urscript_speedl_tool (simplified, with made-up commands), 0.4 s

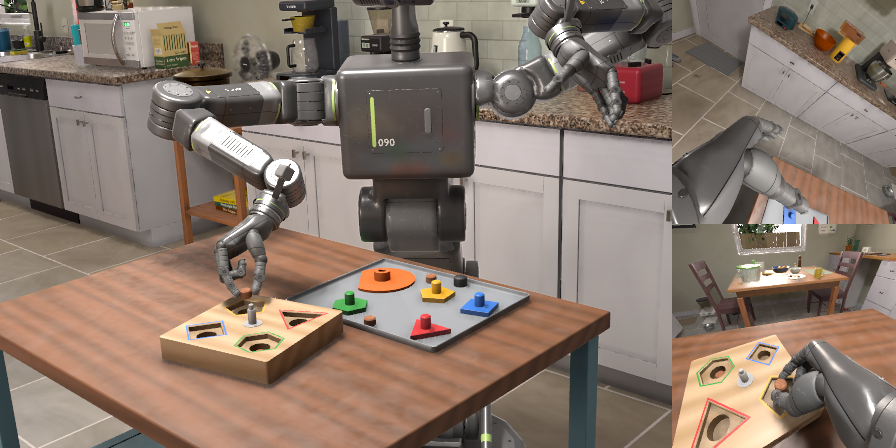R -184 524 1401, 14 78 -61, -96 -3 -26, 8, tips 16 29 124, 15 61 126, 6 43 71, -10 41 63, -21 39 57. L 406 255 1505, -42 53 -73, -90 -36 25, 96, tips 15 12 123, 21 -106 124, 4 -106 125, -13 -107 122, -28 -104 102. Base. Camera 595, -2 29 96, 100 6 0

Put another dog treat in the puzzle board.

right: speedl(in_tool([-0.011, 0.000, 0.014, 0.00, 0.00, 0.00]), a=5)
right: rq_move(242)
right: set_thumb([0.000, 0.000, 0.000])
right: set_index([0.000, 0.000, 0.000])
right: set_middle([0.000, 0.000, 0.000])
right: set_ring([0.000, 0.000, 0.000])
right: set_little([0.000, 0.000, 0.000])
left: speedl(in_tool([0.000, 0.000, 0.000, 0.00, 0.00, 0.00]), a=5)
left: rq_move(0)
left: set_thumb([0.000, 0.000, 0.000])
left: set_index([0.000, 0.000, 0.000])
left: set_middle([0.000, 0.000, 0.000])
left: set_ring([0.000, 0.000, 0.000])
left: set_little([0.000, 0.000, 0.000])
set_base([0.000, 0.000, 0.000])
